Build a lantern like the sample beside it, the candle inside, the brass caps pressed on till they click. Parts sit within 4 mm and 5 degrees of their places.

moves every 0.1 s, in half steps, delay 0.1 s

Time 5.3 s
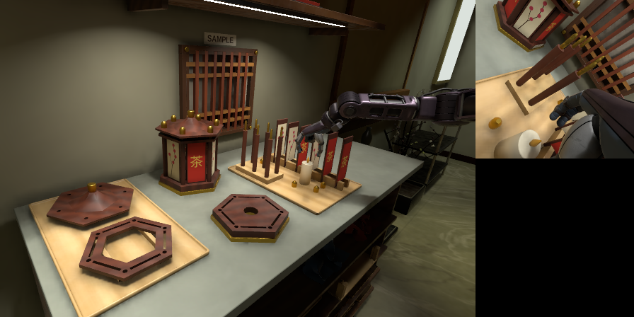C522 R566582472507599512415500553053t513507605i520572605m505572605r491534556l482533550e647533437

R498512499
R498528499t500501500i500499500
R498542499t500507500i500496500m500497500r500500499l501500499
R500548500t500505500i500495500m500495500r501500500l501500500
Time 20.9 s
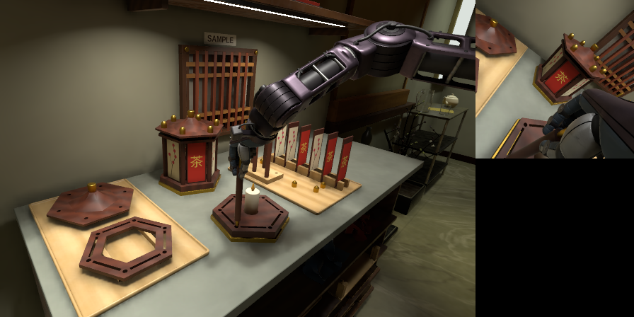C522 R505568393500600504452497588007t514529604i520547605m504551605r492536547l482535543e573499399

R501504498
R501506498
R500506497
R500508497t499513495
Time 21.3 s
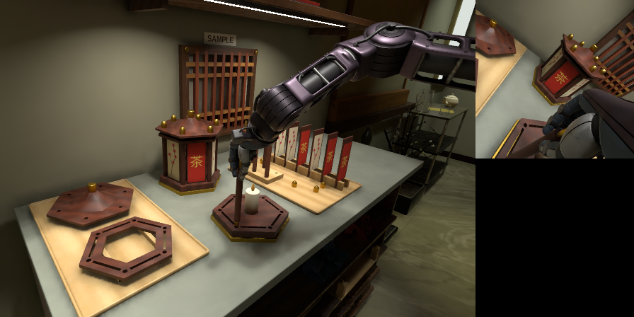C522 R505570393499600505452495588007t514529604i520547605m504551605r492536547l482535543e573500399

R501508498
R502508497
R502508497
R501508498
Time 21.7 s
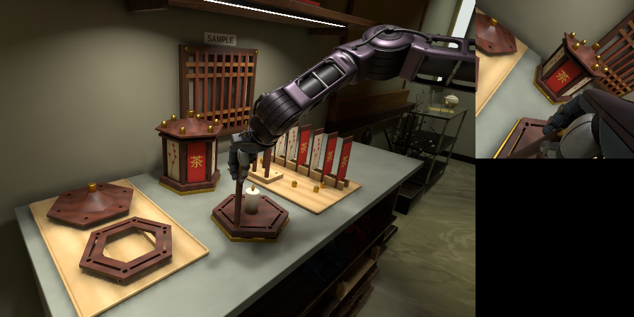C522 R505572393499600505452495588007t513529604i520547605m504551605r492536547l482535543e573501399

R501508498
R501508498
R501508498
R501506498
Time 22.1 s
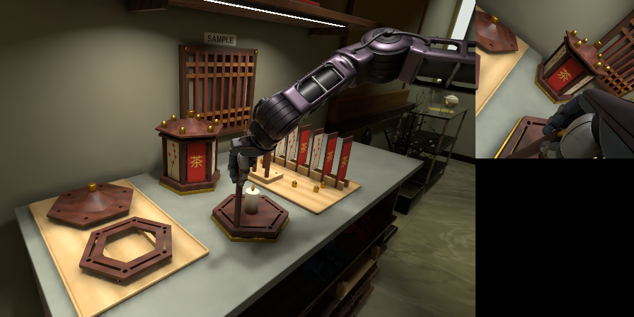C522 R505574393499600505452495588007t513529604i520547605m504551605r492536547l482535543e573502399

R502504497
R501498498
R501498498
hold
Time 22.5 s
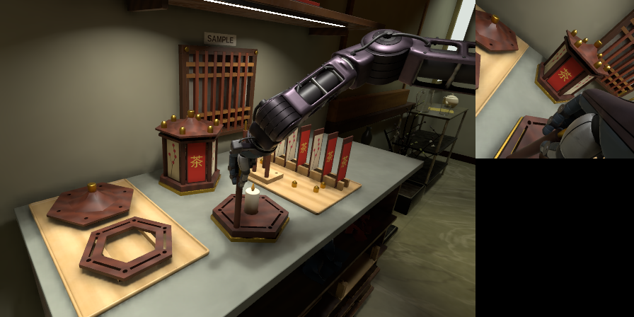C522 R505574393499600505452495588007t513529604i520547605m504551605r492536547l482535543e573503399

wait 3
Rt500507498i499497499m500495498
Rt500501500i500499500m500499500
Rt500498500i500502500m500502500
Rt500496500i500504500m500504500
Rt500493500i500510500m500507500r500500501l500500501
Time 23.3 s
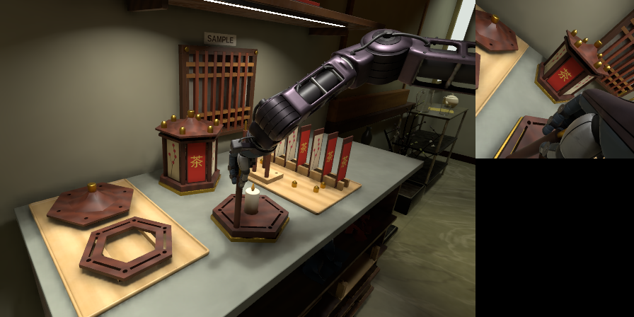C522 R505574393499600505452495588010t513527604i520547605m504552605r492536547l482535543e573503399

Rt500493500i500510500m501506500l500499503
Rt500497500i500507500m501503500r500498505
Rt500499500i500502500r500499503l500499504
R502492497
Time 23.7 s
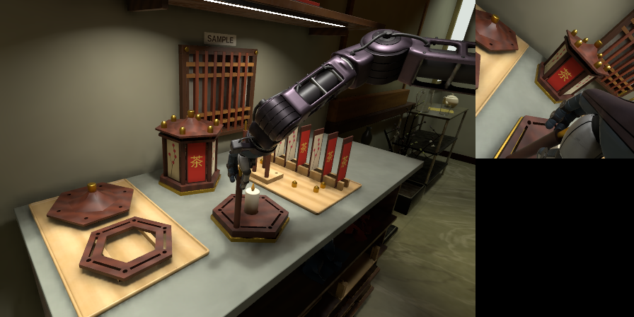C522 R505574393499600505452495588025t512521604i520557605m505558605r492535549l482534545e573503399

R501478496r500500502l500500503
R500458497
R501436498
R503432500t500499500i500501500m500501500r500500502l501500501e507452500
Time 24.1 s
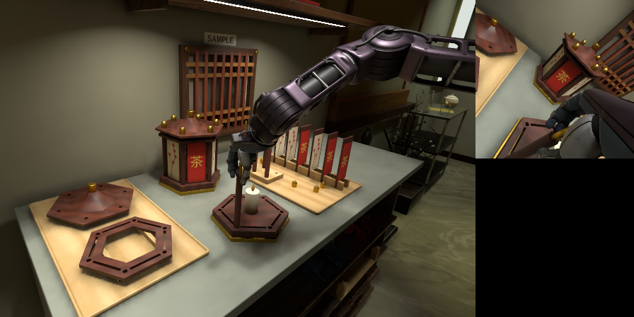C522 R505570393499600505452495588025t513521604i520557605m505558605r492534553l481533549e573500399

R504444501e508454499
R514462508500498500500r500500502
R532478525498492499500l500499501
R551486546498486499500
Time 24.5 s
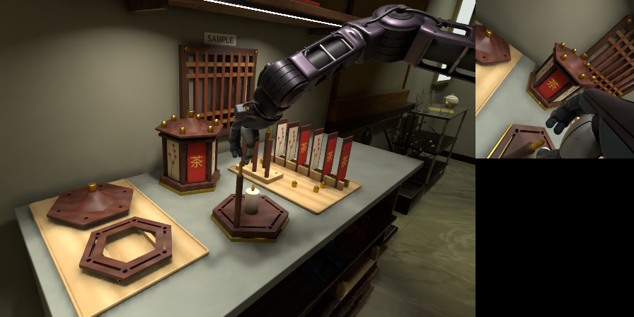C522 R507558394499600505452495587026t512520604i520558605m505559605r492534554l482533549e576491401

R570490561498482499500
R578492570500480500500e580470581
R583494573500478500500
R582496572498478499500
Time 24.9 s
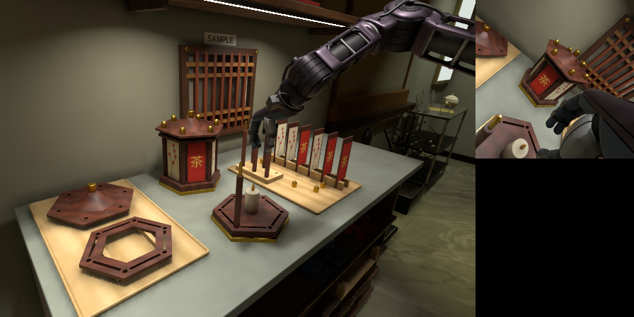C522 R520556406499600504441496581026t512520604i520558605m505559605r492534555l482532550e589486416

R582498572500478497500
R580498571500478497500e611516568
R580498571498478499500e622532563
R580498573498478499500e629540553
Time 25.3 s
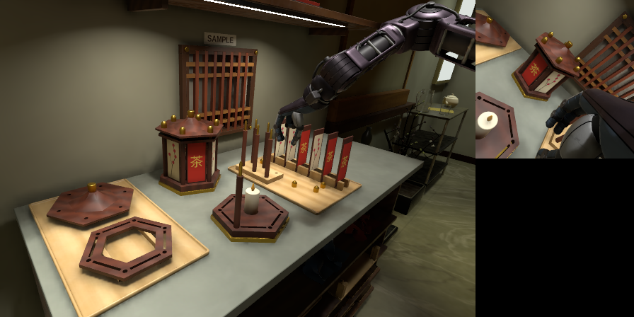C522 R537555422499600503429497570026t512520604i520558605m505559605r492534555l482532550e611486432

R580496573498478499500e627538538
R579496572498478499500e622542524
R580496573501478498500
R580498573501478498500
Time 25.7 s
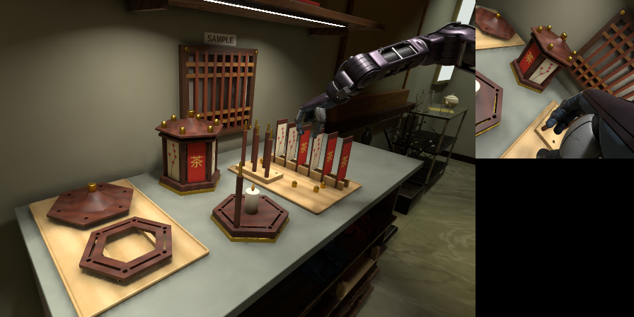C522 R554555438499600501418498557026t512520604i520558605m505559605r492534555l482532550e638494440

R580498573500478497500
R580498573498478499500
R579496572500478500500
R576498570501478498500
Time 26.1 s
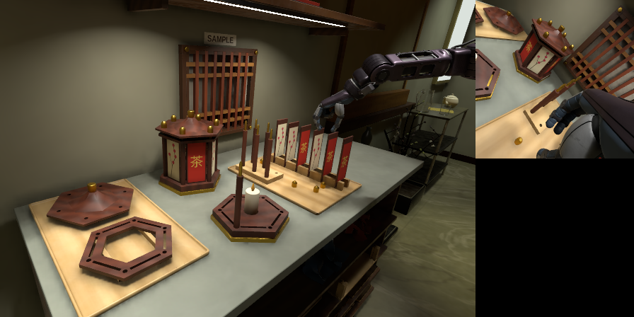C522 R572554454499600500410499543026t512520604i520558605m505559605r492534555l482532550e660502439

R568498563501480498500
R553498549501482498500
R536498532501488498500
R519498518501494498500
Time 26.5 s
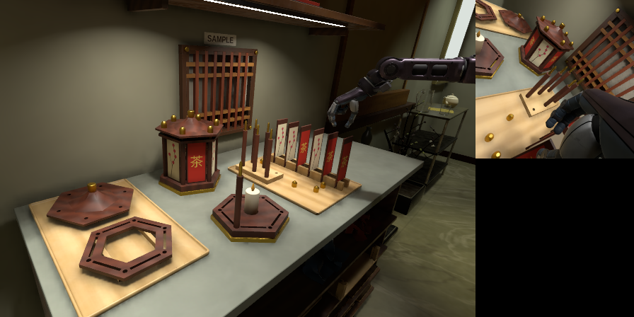C522 R587554467499600500405499530026t512520604i520558605m505559605r492534555l482532550e671507436

R508500506
hold
hold
hold
hold
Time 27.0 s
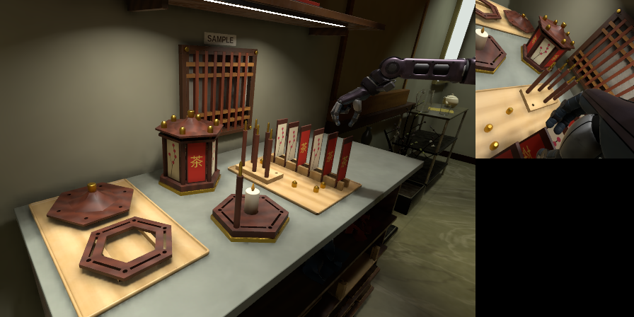C522 R590554470500600500404500527026t512520604i520558605m505559605r492534555l482532550e672508435

hold
R497500498
hold
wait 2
B503501503
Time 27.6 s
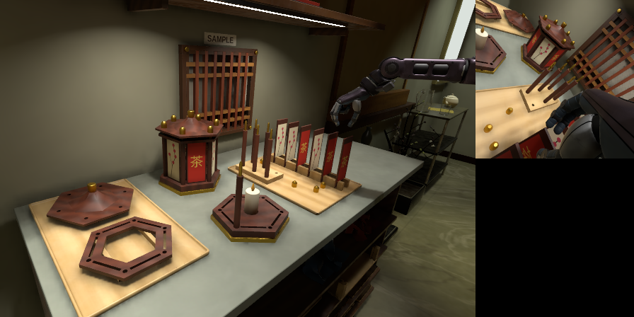C522 R589554470500600500404500527026t512520604i520558605m505559605r492534555l482532550e671507435

B514506515
B528513529
B536517538
B535517537
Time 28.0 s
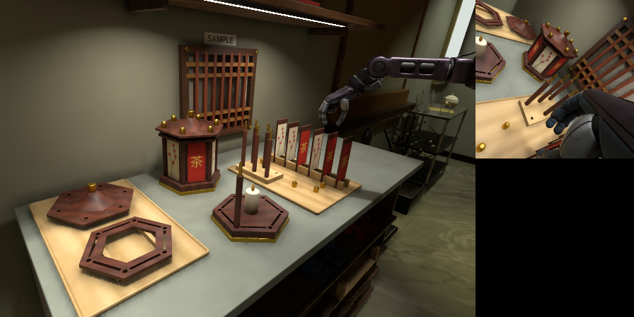C522 R574554468499600500402499522026t512520604i520558605m505559605r492534555l482532550e660507438

B526512527
R513494498500500500500 B513506513
B512504512
B522507522
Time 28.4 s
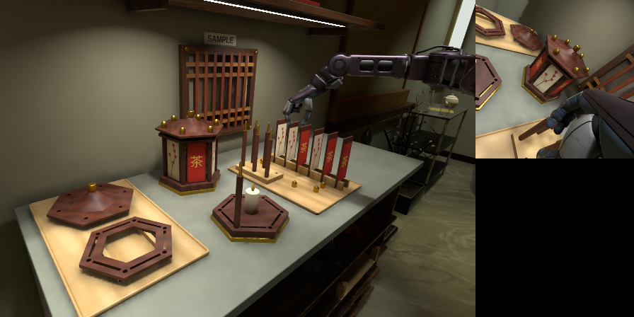C522 R550554464501600500401501515026t512520604i520558605m505559605r492534555l482532550e638507440

B535511534
B539512538
B533510532
B518506518
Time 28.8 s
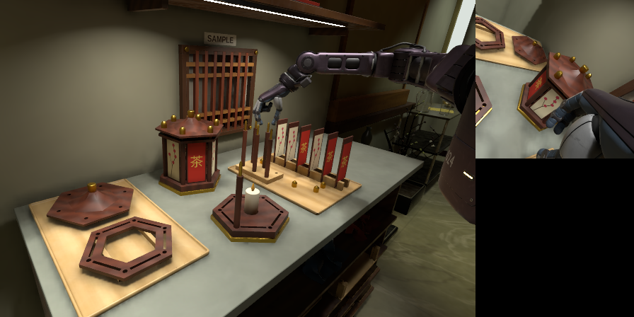C522 R521555458501600500400501505026t512520604i520558605m505559605r492534555l482532550e613507443

R521492497
hold
hold
hold
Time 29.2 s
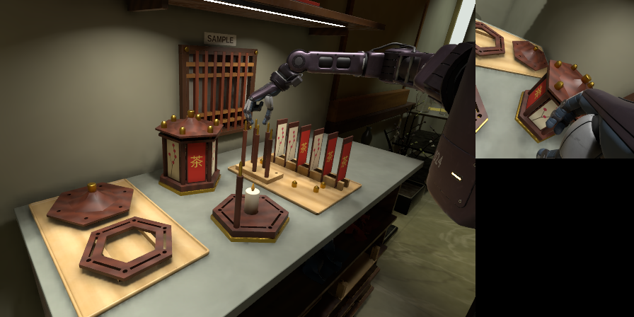C522 R519554456500600500400500503026t512520604i520558605m505559605r492534555l482532550e606508443

hold
hold
hold
hold
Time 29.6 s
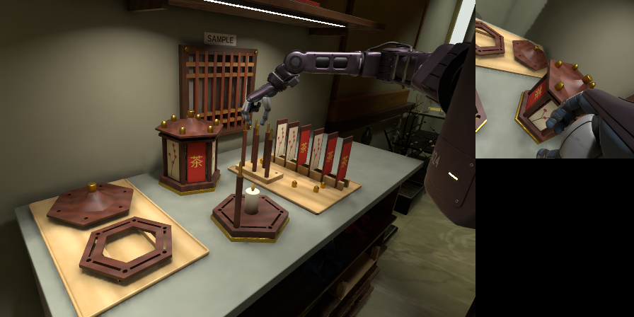C522 R517554456500600500400500503026t512520604i520558605m505559605r492534555l482532550e605507443

hold
hold
R507500508
R520502520
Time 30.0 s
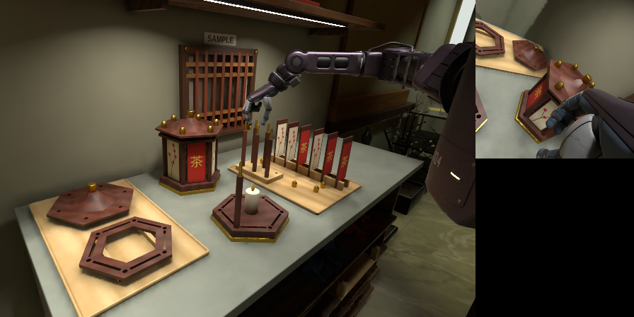C522 R518554457500600500400500503026t512520604i520558605m505559605r492534555l482532550e605507443

R537506539
R549510553
R550512555
R543514547
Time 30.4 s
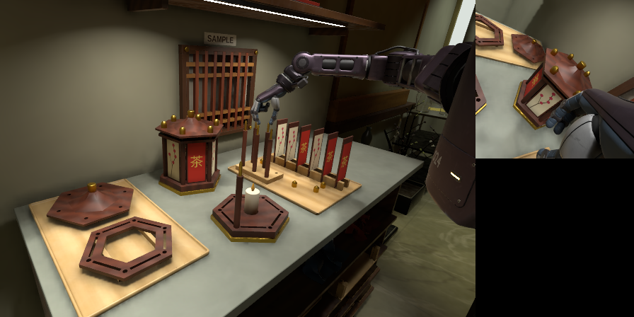C522 R526556466500600500400500503026t512520604i520558605m505559605r492534555l482532550e610509442

R528518529
R510518512
R503512503
hold
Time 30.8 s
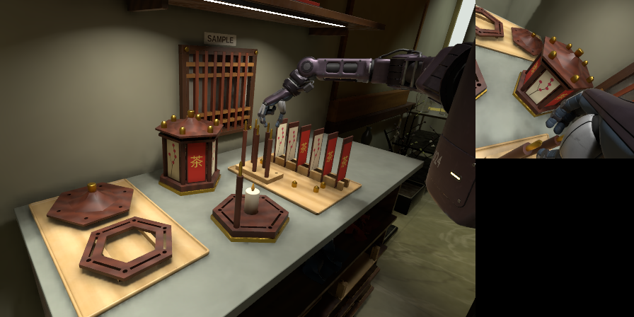C522 R531560472500600500400500503026t512520604i520558605m505559605r492534555l482532550e612511442

R500500497500500500500
hold
R500500497
R499508496
R500520494
R502532493
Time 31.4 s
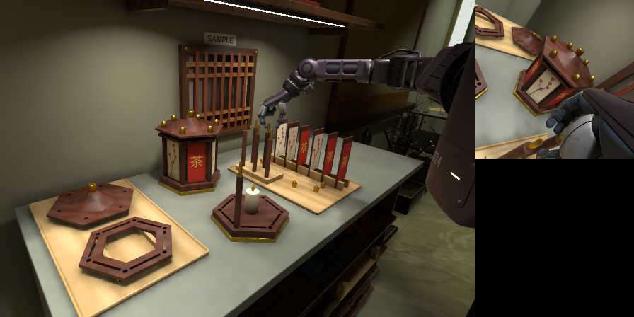C522 R531561472500600500400500503026t512520604i520558605m505559605r492534555l482532550e612511442

R502542493m500499500
R500546494t500504499i500498499m500497499l500500499
R500544497t500504500i500495500m500495500
R500536497m500495500l501500500
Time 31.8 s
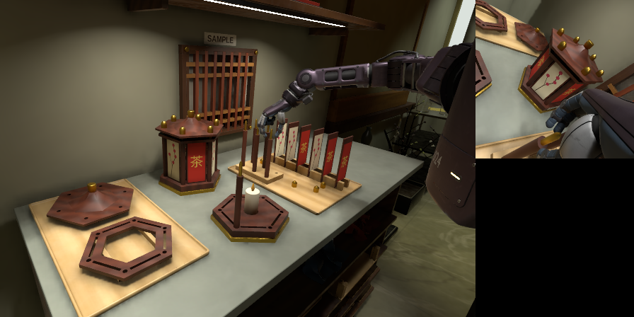C522 R531569471500600500400500503025t512521604i520558605m505558605r492534555l482532550e612511442

R500526497t500502501m500496501
R500512497t500503500i500495500m500495500
Rt500504500i500495500m500495500
Rt500504500i500495500m500494500
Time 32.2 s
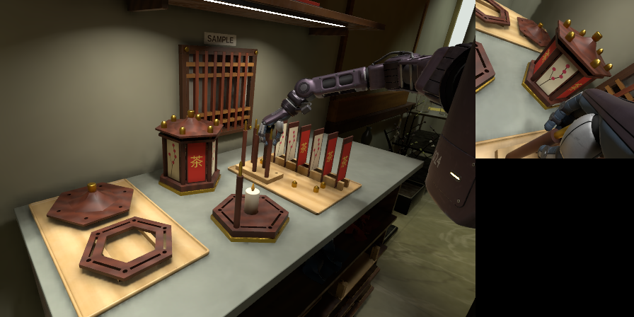C522 R531575471500600500400500503016t513524604i520553605m505552606r492534555l482532550e610511442

Rt500502500i500495500m500495500
Ri500498499m500499499
Rt501509497i499497498m500497497r500500499l500501499
Rt502515495i498495498m500495497r500500497l500500498
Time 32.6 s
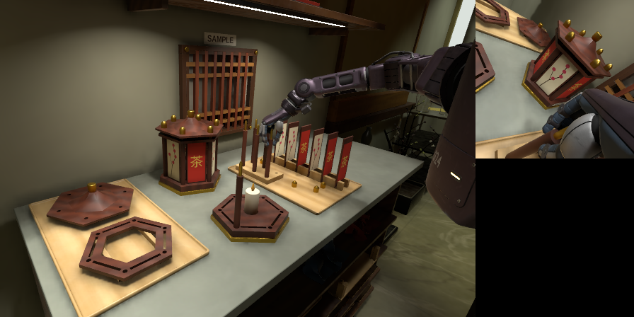C522 R531575471500600500400500503011t512525605i520549606m505548606r492534555l483532550e610511442

R499488496t502516495i498493498m500494497
R499476496m500493497l501500498
R499468496i499492497r500500498l501500498
R499468493500498500500r500500498
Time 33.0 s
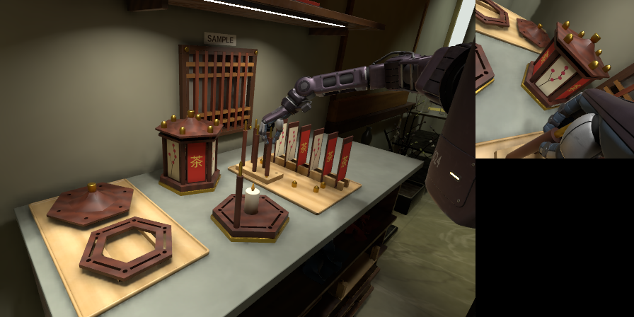C522 R531573471500600500400500503009t513528604i520549606m506549605r492534553l482533548e611511442

R497470481500492500500t501514495m499493497r500500498l500500498
R497476463500486500500
R494478439500480500500r500500498l500500498
R492480417500472500500
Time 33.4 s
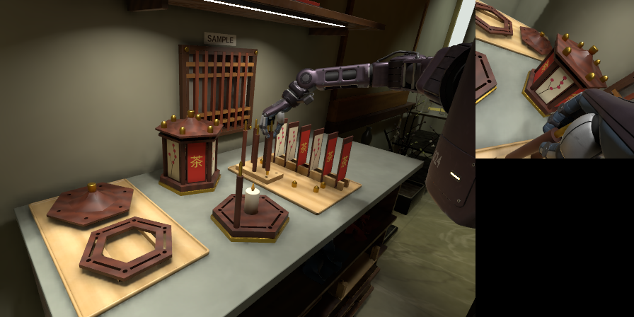C522 R531567467500600500400500498009t513528604i520549605m505548605r492534551l483533546e613511441

R487482400500468500500
R488486391500466500500r500501498l500501499
R488490389497466500500
R491494389497466500500
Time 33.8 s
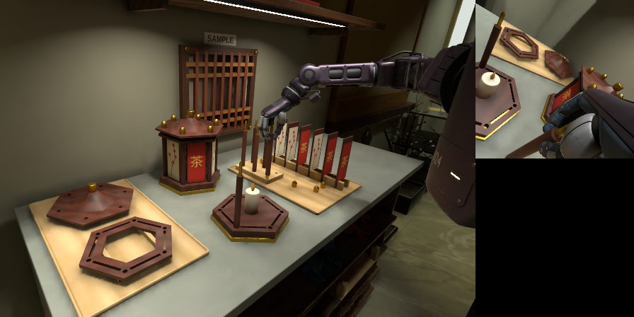C522 R529564448500600501403500476008t513528604i520549605m505548605r492534549l482533544e615512441

R498494388499468498500
R504494385500468500500
R507494386498470501500
R506498388497472503500
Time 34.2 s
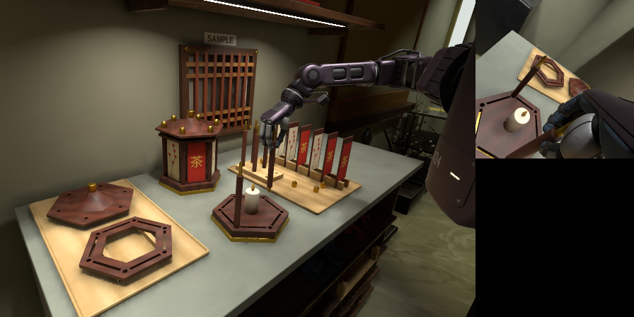C522 R528562424500600501412500453008t513528604i520549605m505548605r492535548l482534544e613511442

R500502394496472501500
R493504400496474501500
R489510420498480501500
R490516443498486501500
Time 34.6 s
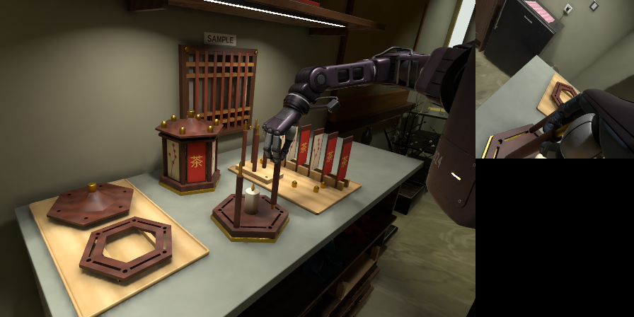C522 R528562402499600499423498436008t513528604i521549605m505548605r492535548l482534544e605509443

R495522470498492501500
R498522489
R500514497
hold
